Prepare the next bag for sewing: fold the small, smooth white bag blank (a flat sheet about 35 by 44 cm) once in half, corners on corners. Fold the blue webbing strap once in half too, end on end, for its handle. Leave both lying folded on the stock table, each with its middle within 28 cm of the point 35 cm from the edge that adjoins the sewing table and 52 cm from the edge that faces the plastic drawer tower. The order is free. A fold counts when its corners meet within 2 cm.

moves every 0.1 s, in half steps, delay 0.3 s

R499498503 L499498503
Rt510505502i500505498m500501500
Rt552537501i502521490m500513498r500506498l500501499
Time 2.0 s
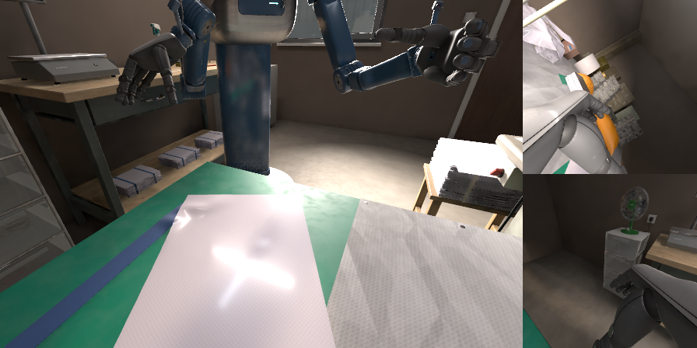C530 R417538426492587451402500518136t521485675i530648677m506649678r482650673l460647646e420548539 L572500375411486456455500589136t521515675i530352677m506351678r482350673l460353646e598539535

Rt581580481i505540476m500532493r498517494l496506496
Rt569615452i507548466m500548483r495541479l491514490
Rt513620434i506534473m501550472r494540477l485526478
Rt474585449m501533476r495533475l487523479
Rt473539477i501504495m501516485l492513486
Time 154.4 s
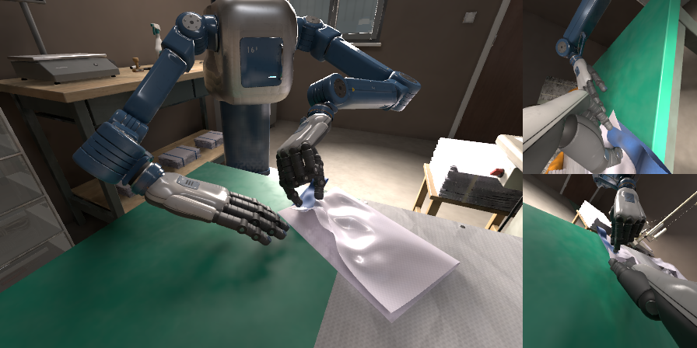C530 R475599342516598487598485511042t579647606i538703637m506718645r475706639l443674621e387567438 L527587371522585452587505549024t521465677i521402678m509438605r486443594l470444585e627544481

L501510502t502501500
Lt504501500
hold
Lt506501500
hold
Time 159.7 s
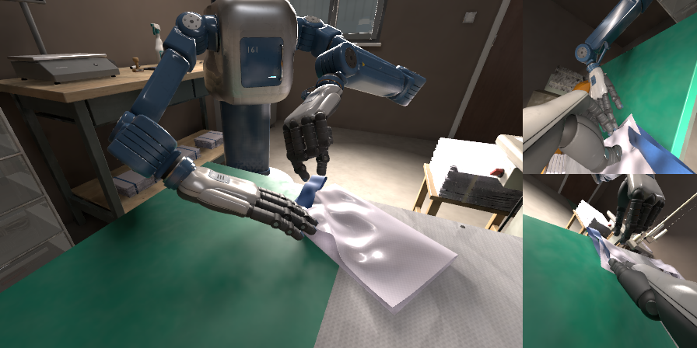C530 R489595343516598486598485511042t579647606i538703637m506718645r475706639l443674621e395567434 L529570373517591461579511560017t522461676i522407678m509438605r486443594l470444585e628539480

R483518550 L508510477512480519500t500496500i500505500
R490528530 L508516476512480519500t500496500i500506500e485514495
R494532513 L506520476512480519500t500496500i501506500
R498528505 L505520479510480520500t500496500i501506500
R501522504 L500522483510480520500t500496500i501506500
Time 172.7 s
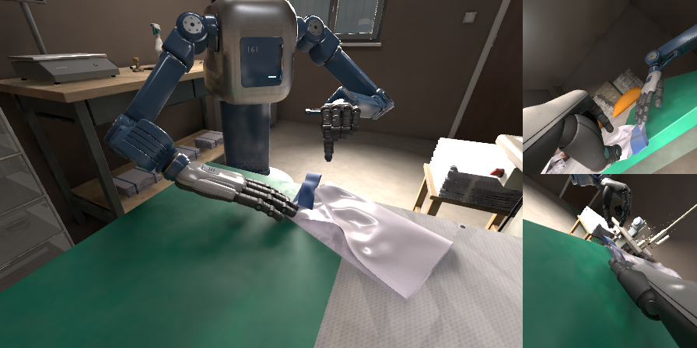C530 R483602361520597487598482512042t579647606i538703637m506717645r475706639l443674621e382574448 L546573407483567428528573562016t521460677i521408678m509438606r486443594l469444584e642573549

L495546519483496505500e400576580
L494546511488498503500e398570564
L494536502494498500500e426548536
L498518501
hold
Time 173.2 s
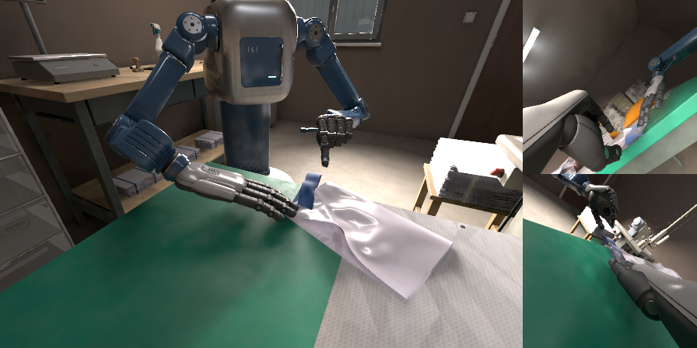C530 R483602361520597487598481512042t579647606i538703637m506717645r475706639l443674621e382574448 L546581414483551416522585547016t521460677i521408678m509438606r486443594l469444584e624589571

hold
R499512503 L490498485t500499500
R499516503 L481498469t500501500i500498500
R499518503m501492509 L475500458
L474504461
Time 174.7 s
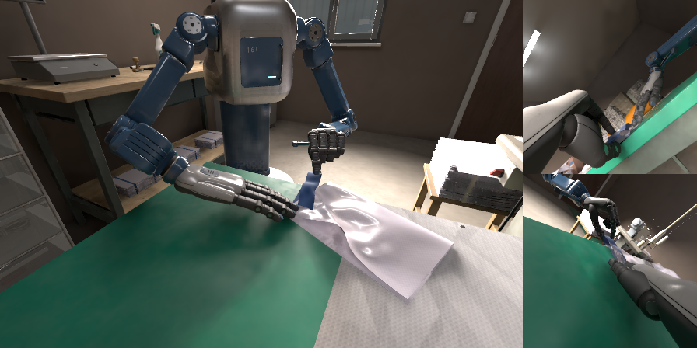C530 R483603361521597487597480512043t579647606i538704637m506719643r475706639l443674621e382575449 L538587402484549414522587545006t521454677i522415679m509438606r486443594l469444584e611599562

Rm502487514 Lt500495500i501507499
Rm502486514 Lt500495500i501507499
Ri501499502 Lt500494500
Lt500493499
Rm502486514 Lt500493498i501507498m500500499r500500499
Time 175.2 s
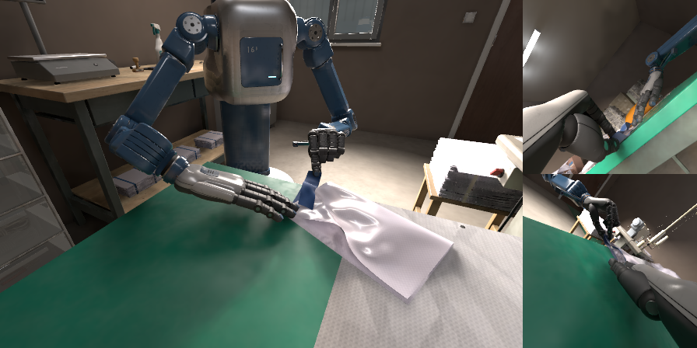C530 R483603361522597487597480512043t579647606i538704637m506719643r475706639l443674621e382575449 L538587402484549414522587545000t522446677i524425679m509438606r486443594l469444584e611599562

Ri500501499m502486514 Lt501489496i502513496m500501495r500500496l501499497
Lt502484494i503517494l501499496
Rm502486514 Lm500500495r500500496
Ri500499500 Lm500500495r500500496l501499496
Rm503485515 L502500506r500499496
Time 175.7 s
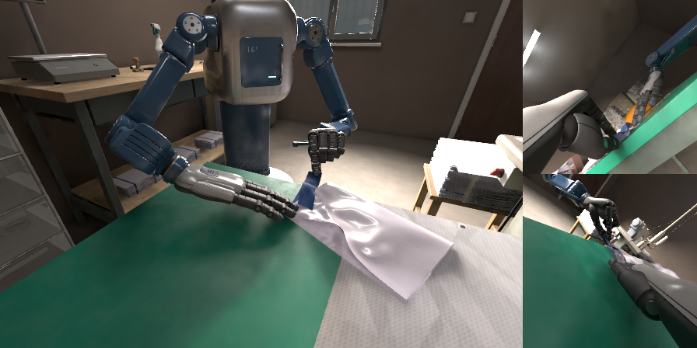C530 R483603361522597487597480512042t579647606i538704638m506718644r475706639l443674621e382575449 L538587402484549414522587545000t521446678i524426679m509438604r486443592l469444584e611599562

L506500509m500500496r500499496l501499497
L507502512m500500496r500499496l500499497
L507502512m500500496r500499496l500499497
L507502512m500500496r500499496l500499497
L507500512m500499496l500499497
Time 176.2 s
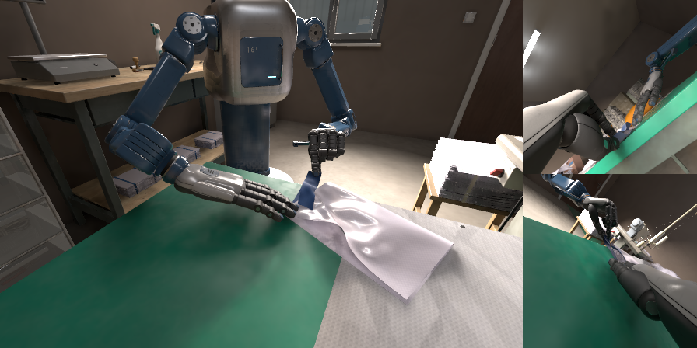C530 R483603361522597487597480512042t579647606i538704637m506718644r475706639l443674621e382575449 L539587403484549414522587545000t522446677i525427679m509438596r486442586l470442578e611598563

L509500512r499498498
Rm500484516 L510502513m500498498r499498498
L510502513
Rm499484516 L508502514r500499499
L507500512
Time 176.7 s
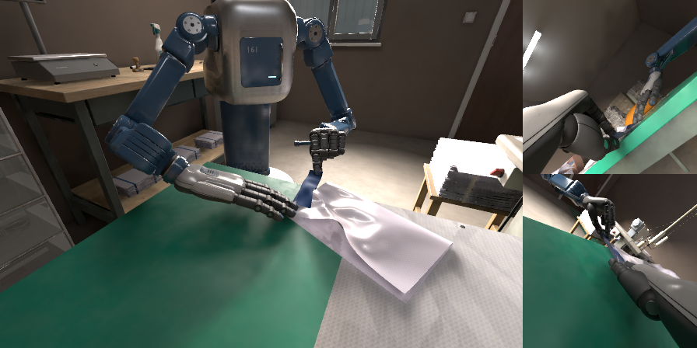C530 R483603361522597487597480512042t579647606i538704637m508718644r475706639l443674621e382575449 L540587405484549414521587545000t522446677i525426679m509438590r486441581l469441573e611598566

L506500510
hold
L501500504
Rm499484516
hold
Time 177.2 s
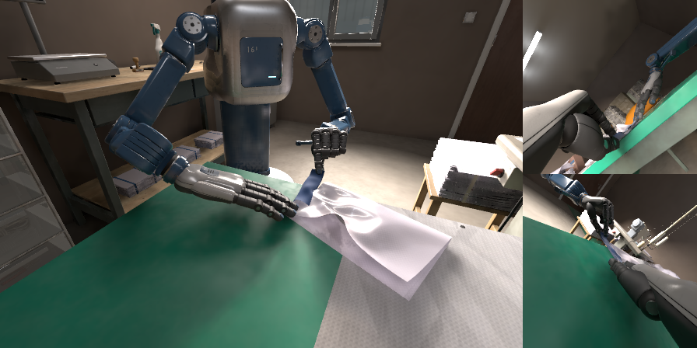C530 R484603361522597486597480512042t579647606i538704637m507718644r475706639l443674621e382575449 L542588408484549414521587545000t522446677i525426679m509436589r486439580l469441572e611598570

hold
hold
hold
hold
hold
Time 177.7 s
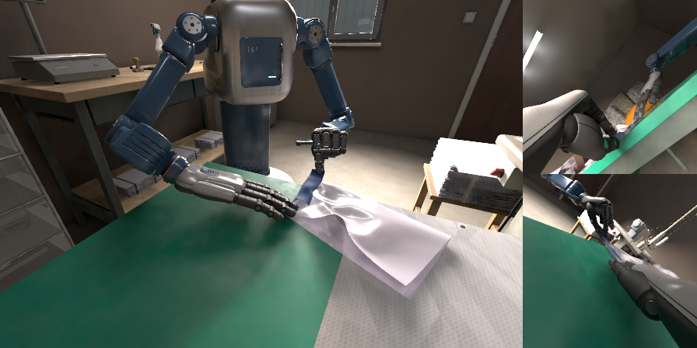C530 R483603361522597486597480512042t579647606i538704637m506718645r475706639l443674621e382575449 L542588408484549414521587545000t522446677i525426679m509436589r486439580l469441572e611598571

hold
hold
L501498504
L505496507
L506496510
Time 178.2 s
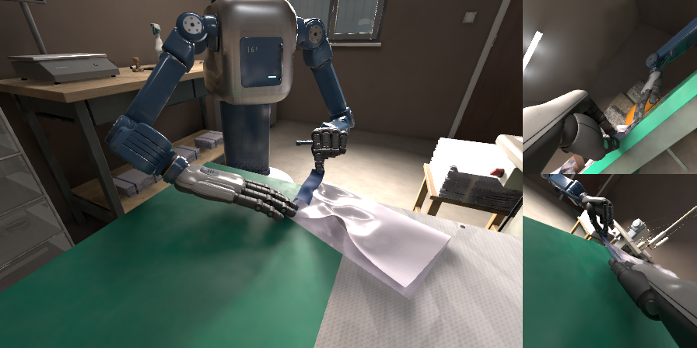C530 R483603361522597486597480512042t579647606i538704637m506718645r475706639l443674621e382575449 L542588408484549414521587545000t522446677i525426679m509436589r486439580l469441572e611598571

L506498510
L504498511
L504498511
L507498512
L507500512
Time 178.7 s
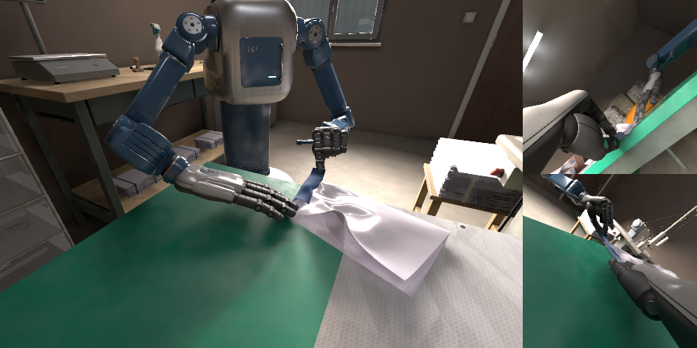C530 R484603361522597486597480513042t579647606i538704637m506718644r475706639l443674621e382575449 L543588409484549414521587545000t522446677i525426679m509436589r486439580l469441572e611598572

R501498502500500500500 L500498500t501484495
Rm498483517
Rm498487512 L499498498
Rm498491508
Rm498493506
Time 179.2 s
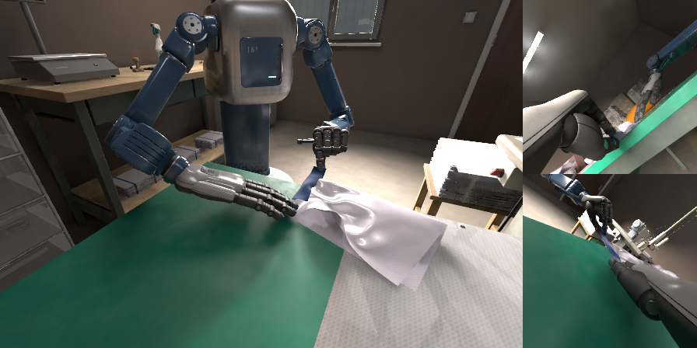C530 R484602361524596487597478513040t579647606i538704637m507714649r475706639l443674621e382576449 L544588411483549414521587545000t522445677i525426679m509436589r486439580l469441572e611597574

Rm498495505
Rm498496504
Rm499497503
Rm499497503
Rm499497502
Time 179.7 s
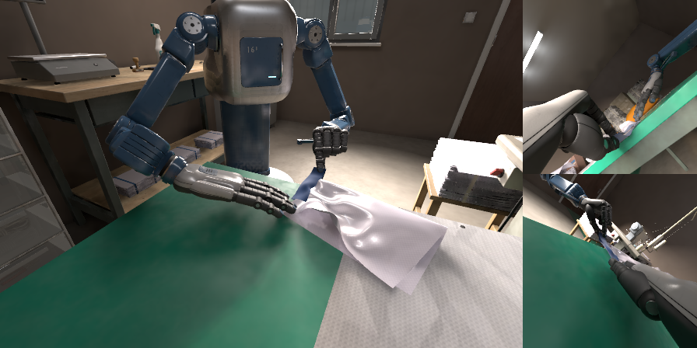C530 R484602361525596487596477514039t579647606i538704637m506712651r475706639l443674621e382576450 L544588410484549414521587545000t522445677i525426679m509436589r486439580l469441572e611597573

R498498501m499498502 L500498500
R496488501m500498502 L499498498501500502500
R497478503m500499501 L496498495
R497474503 L496500495
R494472502m501504496 L496498495
R492468501m501504496
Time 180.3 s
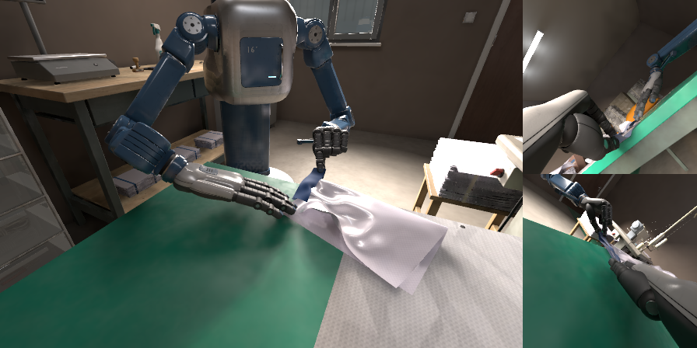C530 R483601361523596487597479513040t579647606i538704637m505713650r475706639l443674621e381575449 L544588410483549414521587546000t522445677i525426679m509436589r486439580l469441572e611597573

R489466500m501504496
R481468497
R469472493
R456478485
R445488481
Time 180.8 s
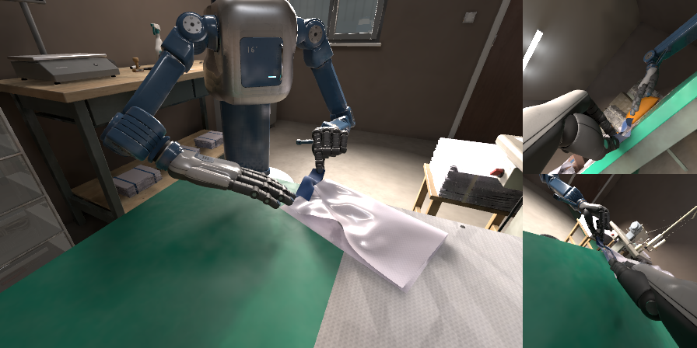C530 R481594361522597486597480513042t579647606i538704637m506718645r475706639l443674621e380572447 L543588409483549415521587546000t522445677i525426679m509436589r486439580l469441572e611598571

R442498478
R450504481
R472502489
R493500498
hold
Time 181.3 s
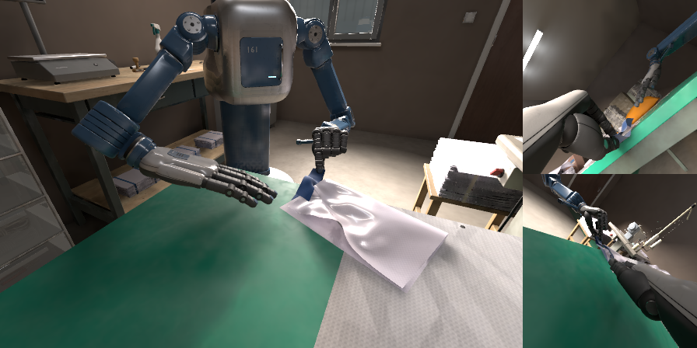C530 R469591357523596486597479513042t579647606i538704637m506718645r475706639l443674621e375569448 L543588409483549415521587546000t522445677i525426679m509436589r486439580l469441572e611598571

hold
R534486515
R566476526
R590472531
R588480528
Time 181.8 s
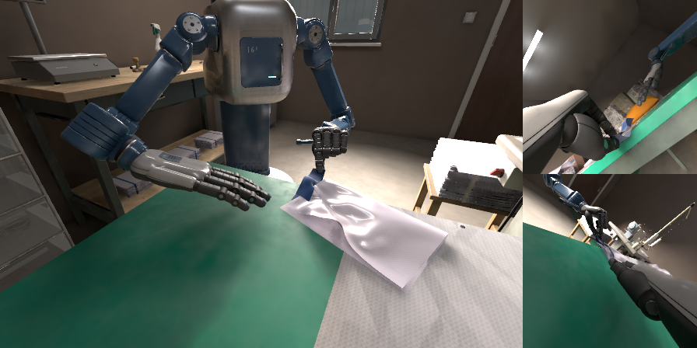C530 R467592356522597487597480513042t579647606i538704637m506718645r475706639l443674621e373568448 L543588409483549415521587546000t522445677i525426679m509436589r486439580l469441572e611598571

R581494526
R566504521
R545520517
R524532512
R509540507
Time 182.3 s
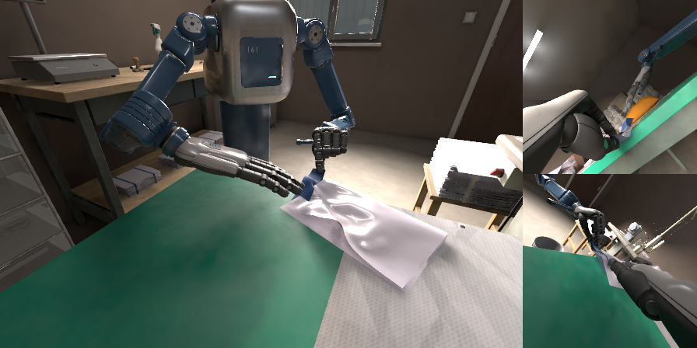C530 R487588362521597487597481512042t579647606i538704637m506718645r475706639l443674621e382570444 L543588409483549415521587546000t522445677i525426679m509436589r486439580l469441572e611598571

R503538503
R503532501
R501526502
R501518502 Lt500491497i500509497m500501504r500501502l501501502
R501512502 Lt500502498i498495499m500503510r500502505l501502505
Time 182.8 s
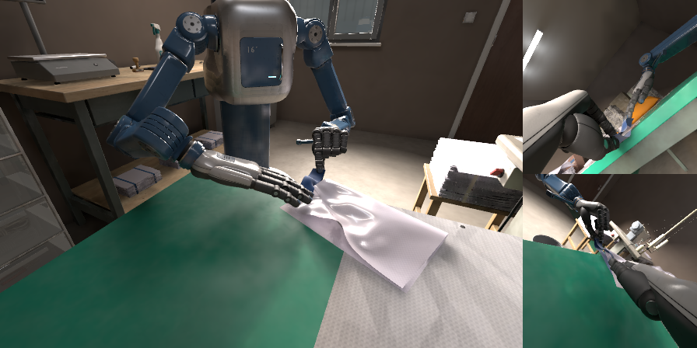C530 R492597364522597487597480513042t579647606i538704637m506718645r475706639l443674621e385574446 L543588409483549415521587546000t522445677i525426679m509436589r486439580l469441572e611598571

Lt500510499i497482501m500501510r500503511l502504508
Lt500511500i498484500m500499507r500502507l501503509
Li499489500m500498505
Li500498499m500500503r500500503
Lt500501500m499500503l500500502
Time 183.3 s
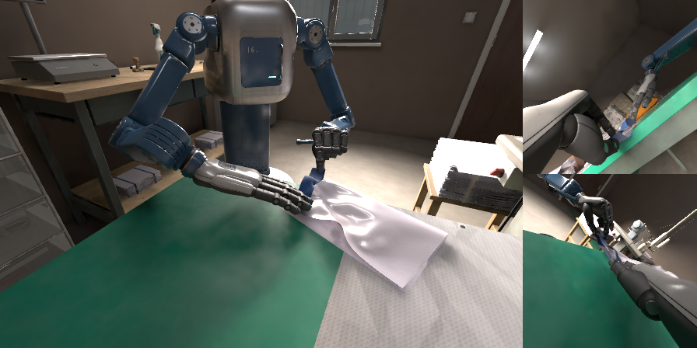C530 R493601364522597487597480513042t579647606i538704637m506718645r475706639l443674621e386576447 L543588409483549415521587546002t522451676i522416679m509438599r486442588l470444579e611598571

Lm499501502r500500503
Lm500501502r500500503
Lr500500502
R498502501500502504500
R498508501499502509500
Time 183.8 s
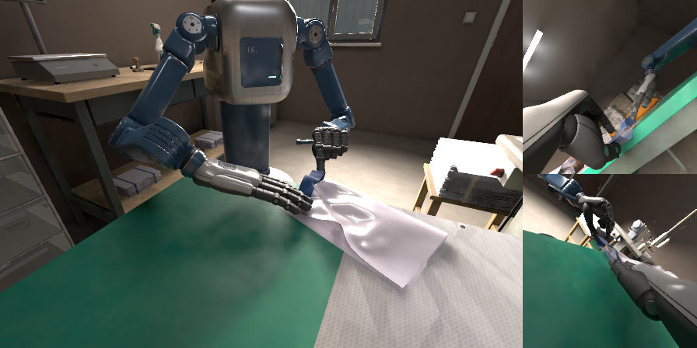C530 R493601364522597487597480513042t579647606i538704637m506718645r475706639l443674621e386576447 L543588409483549415521587546011t521457677i522411678m509437604r486443592l470445585e611598571

R498510501499502509500
hold
Ri500498503m500498502
Rm500497503
Ri500497504m500496504
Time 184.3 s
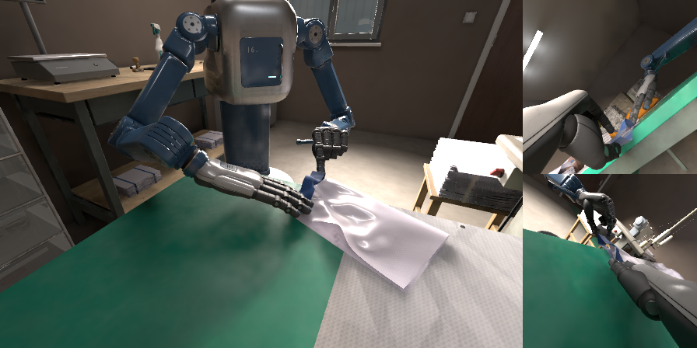C530 R492602364518597486598483511044t579647606i538705635m506720642r475706639l443674621e386575446 L543588409483549414521587546011t521457677i522411678m509438605r486443594l470445585e611598571

hold
Ri499497504m500496504
Ri499496504m500497504
R499504496i499496505m500497504 L501498504
R497504486m500497504 L504498509
R493504472m500496504 L506498515
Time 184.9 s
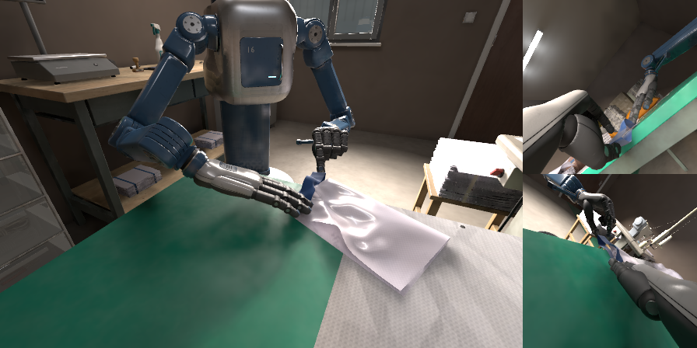C530 R492602364519597486598482511043t579647606i538705636m506718643r475706639l443674621e386576447 L543588409483549414521587546011t521457677i522411678m509438605r486443594l470445585e611598571

R490504459i500496504 L509496518t500499500
R490506446m501497504 L508486514t500496500i500503500
R488506436i500496504m501497504 L506472509502500499500t500495500i500505500
R488506438 L505458496506502500500t500495500
R488504442 L506450487514504497500t500495500i500505500e602434425
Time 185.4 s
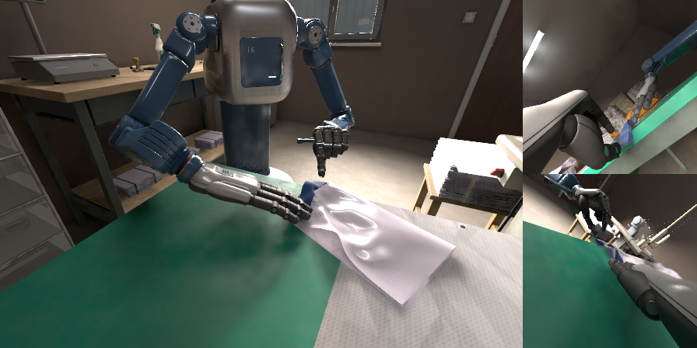C530 R491602357520597487598482512042t579647606i538704637m506717645r475706639l443674621e388574444 L544587411483549415521587546010t521456677i522411678m509438605r486443594l470445585e612597574

R490504448 L505446481517504495500t500496500i500505500e603424412
R491504454 L505452479520506496500t500496500i501505500e593420409
R491506461497502508500 L505458474522506496500t500496500i501505500e578422409
R491504465 L504464473524506495500t500495500i501505500e565424410
R493506471 L504466466526508494500t500495500i500505500e554424408
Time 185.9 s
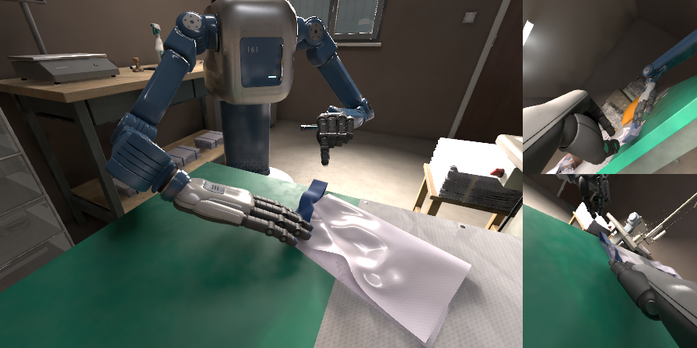C530 R488602342520597487598481512042t579647606i538704637m507718645r475706639l443674621e395570436 L545577409483557420523581553000t521448677i523419678m509438605r486443594l470445585e629586562

R493506477 L504470462528508493500t500495500i500504500e542428406
R497506486 L503472454529508493500t500497499i500504499r500500499e530430402
R498506494 L499474449532508494500t500492497i501509497m500500497r500500497l501499497e517436396
L497476439532508494500t500495498i501506498m500501495r500500496l501499496e501446392
Rm499496504 L495480433534508493500r500500496e492446387
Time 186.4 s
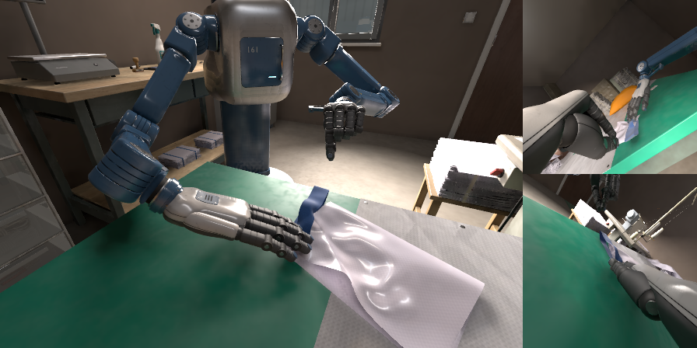C530 R487602334520597486598482512042t579647606i538704637m507718645r475706639l443674621e399566432 L547571401482575436531566568000t521443677i523424679m509438605r486443594l470445585e644567540

Ri500496505 L493486428532508494500m500500496r500500496l500499497
L491490424528508495500i501504499m500499497r500499497l500499497
L487498423524506495500t500496499m500499497r499499497
L483504425518504497500
L483508436510502498500
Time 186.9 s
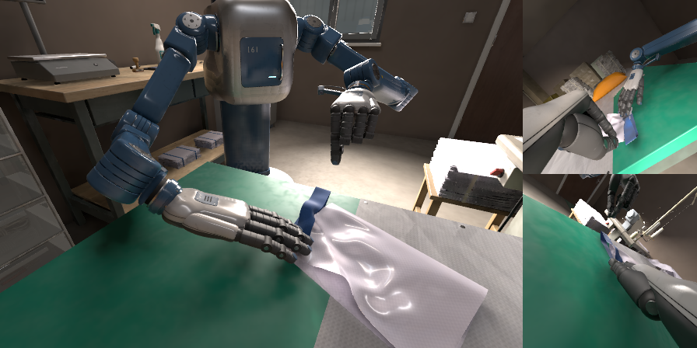C530 R487602333520597486598482512042t579647606i538704637m506718645r475706639l443674621e399566431 L546568385484591461540542582000t521443677i523425678m509438599r486443588l470443580e645553513

Rm500497504 L487510451504500500500
L491506471
L495504487t500496499i500503499r500499500
Ri501496505
hold
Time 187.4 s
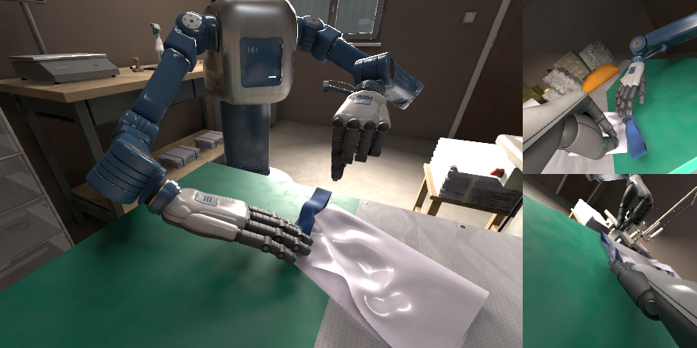C530 R487602333520597486598481512042t579647606i538704637m506718645r475706639l443674621e399566431 L543570370486595474543530585000t521443677i524425679m509438597r486442586l469443578e637545494

Lt500497498
Li501503499
R501500502i501495504m500497503
R501488502
R501478502
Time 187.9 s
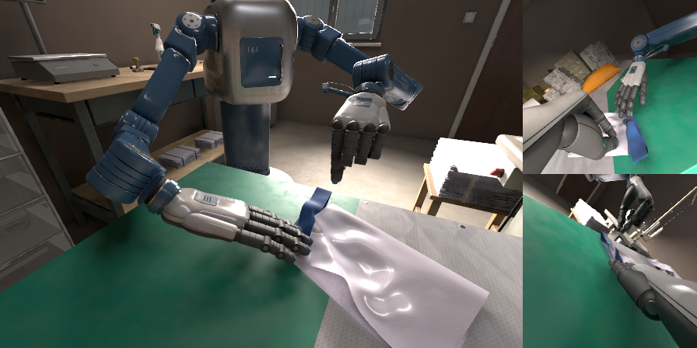C530 R486602333520597486598481511042t579647606i538704638m506718645r475706639l443674621e399566431 L542571369485595473543531585000t521443677i523425679m509438597r486442586l469443578e636546493

R501470502
R497462503i500501500m500501499
R488456509i499503497m500502497
R469454514i499504497m500502497
R445452519
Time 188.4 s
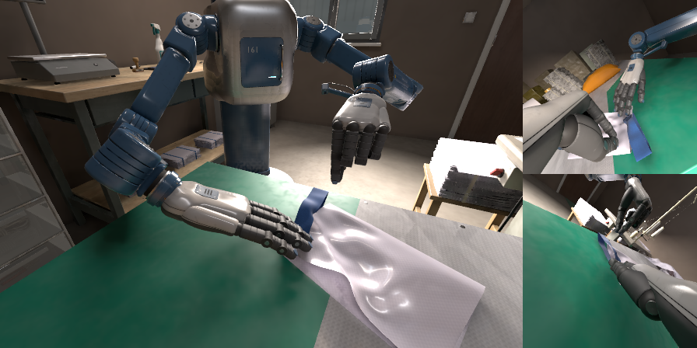C530 R486597333518597486598484511039t579647606i539699641m506715648r475706639l443674621e398564430 L542571369485595472543531585000t521443676i524425678m509438597r486442586l469443578e636546493

R425454523i500501499
R412460528i500501498m500501500
R417468529i500502497
R430478525i500503496
R455486516
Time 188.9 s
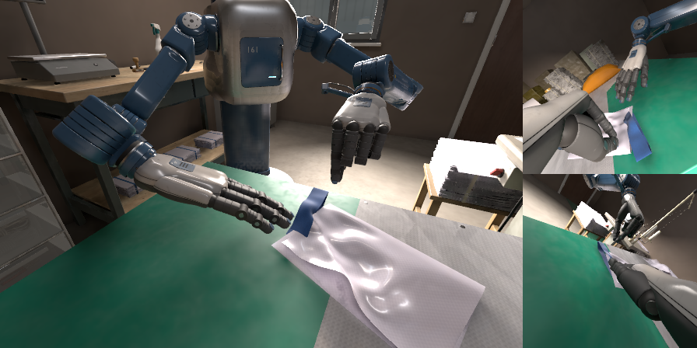C530 R474586337517597485598485511041t579647606i538703640m506717645r475706639l443674621e389562432 L542571369485595472543531585000t521443676i524425678m509438597r486442586l469443578e636546493

hold
R496496501
hold
Lt500497499
L501496502
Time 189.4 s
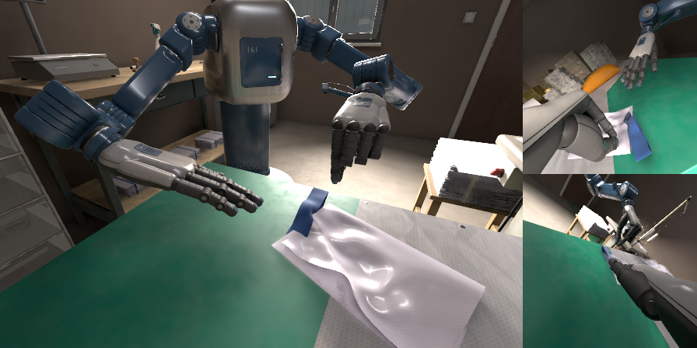C530 R461582341517597485598484511041t579647606i537702640m506718645r475706639l443674621e378560437 L542571369485595472543531585000t521443676i524425678m509438597r486442586l469443578e636546493

R501494504 Lt500498499i500502499
R502482506 Lt500508501i499491502m500500502r500500501l501501501
R503466507 L502498499t500528502i499476502m500501506r500502504l501502504
R508448510 L503498497t500539501i498462502m500500508r500501507l501502504
R513440512 L504498494t500533499i498466498m500500503l500501504
R518444514 L503498492t500517499m500500503r500500503
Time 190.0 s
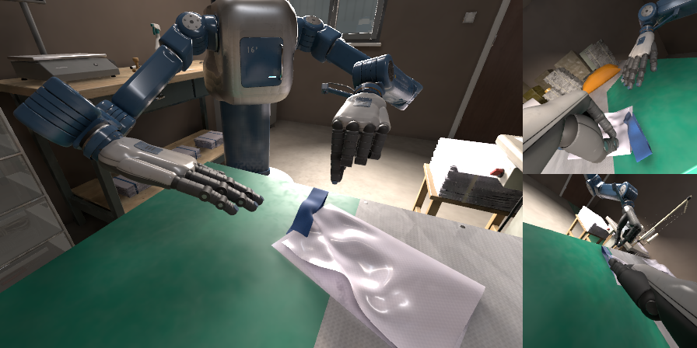C530 R461580342517598486598485511041t579647606i537702641m506718645r475706639l443674621e378559437 L542571368485595472543531585000t521448676i523421679m509438598r486442587l470443579e636546493

R518456512 L503496492l500500502
R514474509 Lt500501500r500500501
hold
hold
Lt500499500i500501500
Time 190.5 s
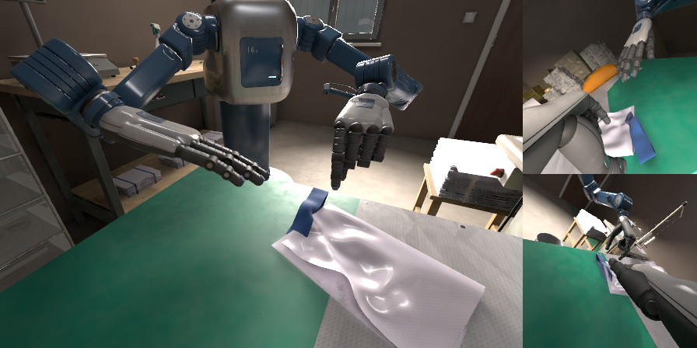C530 R465568344517598485598485511041t579647606i537702641m506718645r475706639l443674621e378556434 L543571366485595473543531585054t521485677i521382678m509438605r486443593l470445584e635546492

Ri500499501
Rt514490505i497493507m500492508r500498502
Rt532455528i491478520m499438533r501465525l501491509
Rt520413553i487463526m500371514r505401528l509440528
Rt472382564i489463522m502364458r509364479l522393501
Rt415383542i493472513m504416429r509396431l524399456
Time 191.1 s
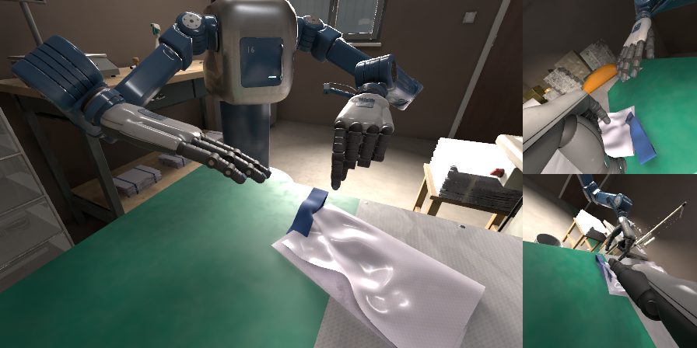C530 R465568345517598486598485511040t582645607i536697646m506716647r475705639l443674621e379556434 L543570366485595472543531585052t521484677i521383678m509438606r486443594l470445585e635546491

Rt429425517r504456432l508445444
Rt455463498i499495502r502494468l509489466
Rt485487496m500499495r501500491l505500490
Rl502501494
Rt497504501i500498501l501501495 L501498502
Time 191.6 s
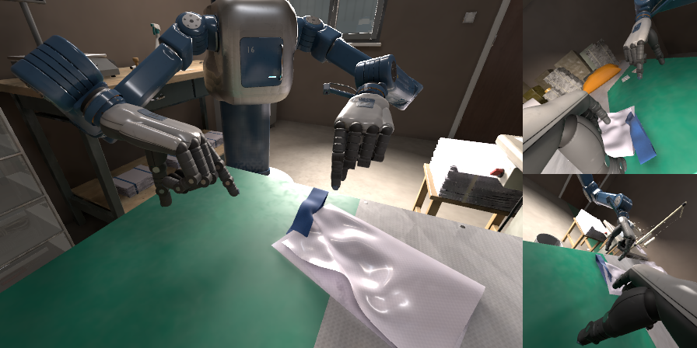C530 R465568344517598486598485511079t549507680i522651675m508563615r485558612l462556608e379556434 L543570366485595472543531585052t521484677i521383678m509438606r486443594l470445585e635546491

R507494506501504497500t499509502i500495502 L501498497501494502500
R513492512502506493500t500512501i500492502 L503496492504488505500
R520490518500510489500t500512500i500491501 L506496489506482509500
R523490521501512487500t500510499i500491500 L507496486507478512500
R525490520501514487500t500509500i500491500 L507498484507474512500
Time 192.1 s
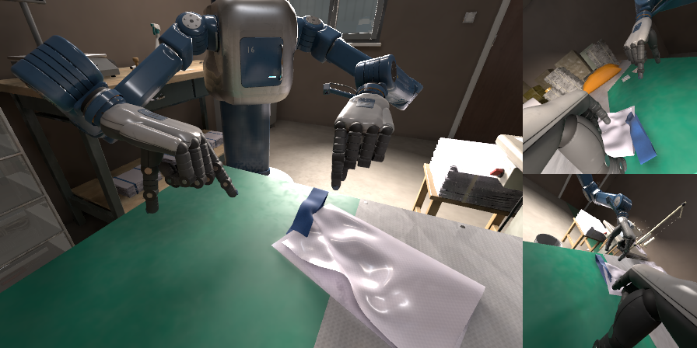C530 R465568345517597486598484511096t522487676i521647677m509562605r486557594l470555585e379556434 L543571366485595472542531585052t521484677i521383678m509438606r486443594l470445585e635546491

R529492519501514487500t500509500i500490500 L507498484507474512500
R531492518500512485500t500510500i500490500 L507498484506474510500
R529492519500512485500t500511500i500489500 L507498486508474510500
R529494519501512487500t500511500i500490500 L506498487508476510500
R531494518501514487500t500510500i500489500 L505498485507476512500
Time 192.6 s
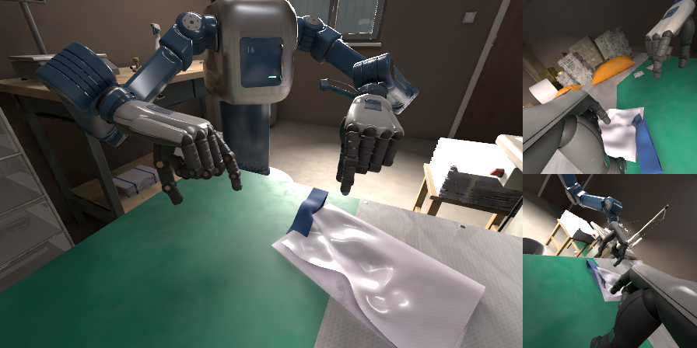C530 R472566349526595485596474499068t522507677i521630678m509562605r486557594l470555585e377562439 L544570362481595475521528594052t521484677i521383678m509438606r486443594l470445585e631549489

R533494519500514485500t500509500i500489500 L507500486506474510500e480508487
R535496518500514485500t500509500i500489500 L507504486506474510500
R536498516500512485500t500509500i500490500 L504502488506474510500
R536500516501512487500t500509500i500490500 L505506490507476512500
R536502516503514486500t500509500i500489500 L506506489506476510500
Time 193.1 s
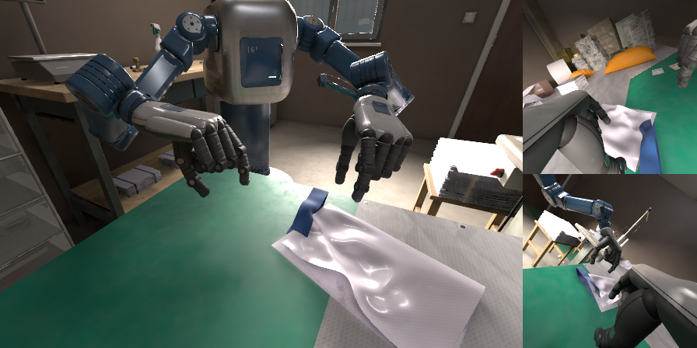C530 R480564353536592482592462488043t522523677i521612678m509562605r486557594l470555585e377569446 L545570358476594478496522597052t521484677i521383678m509438606r486443594l470445585e626552486

R540502514500514485500t500510500i500494500 L506506489508474510500
R542506514500512485500t500503500i500494500 L506508489508474510500
R543508511500512485500t500503500i500495500 L505512490507476512500
R547512510501514487500t500501499i500495499l500500499 L505516491506476510500
R549516509499514487500t500507499i500492498m500500497r499501497l500501497 L505520491506476510500
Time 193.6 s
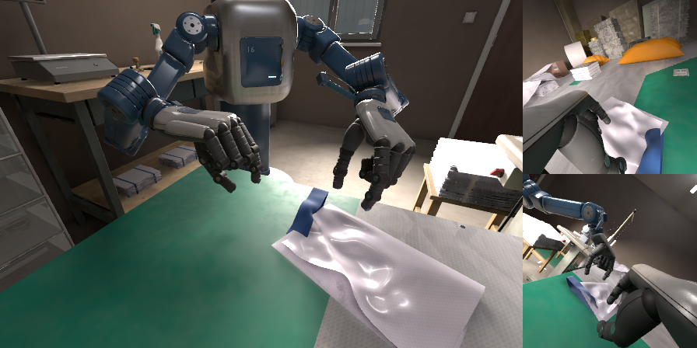C530 R490565356545587479584451477021t522537677i522597678m509561605r486557594l470555585e380576452 L546572354471593478473514595052t521484677i521383678m509438606r486443594l470445585e620555483

R548522507500512489500t499502500i499499500m500500501r499500500l501500500 L503522492506480509500
R546526503500510489500t500502500i500497500m500501500r499500500l501500500 L505528496505482507500e483510494
R542532498499506492500t500498501i500503501m500500502r500500502l500499502 L503530497504486505500
R537536496500504494500 L502534499504490505500
R526530496i499502500m500500501 L501528502
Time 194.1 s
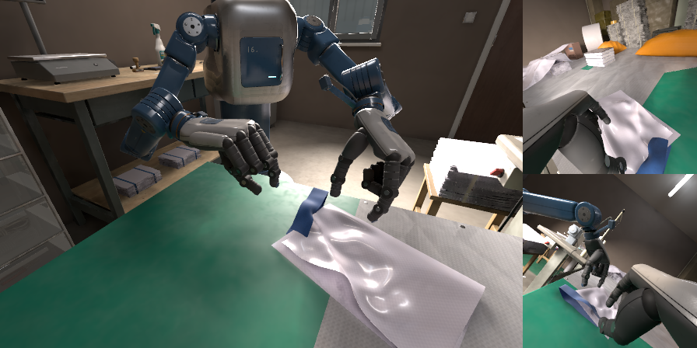C530 R502568357552581475575442467011t522543676i522589677m509561604r486557592l470556583e387585458 L547577351466591478453504588052t521484677i521383678m509438606r486443594l470445585e614559481

R516522498499502498500 L501520502500498500500
L501508502
hold
R501498502
hold
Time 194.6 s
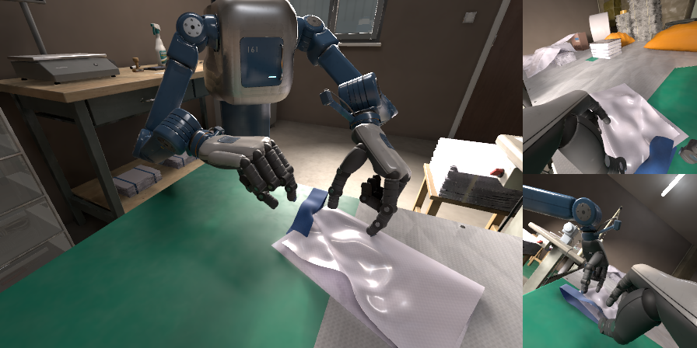C530 R510576356555579473571439464015t521541677i522592678m509562606r486557594l469555585e394591461 L547585351465591478446500584052t521484677i521383678m509438606r486443594l470445585e611562482

R501498502
hold
Ri501500500m499500500
hold
hold
L501502502
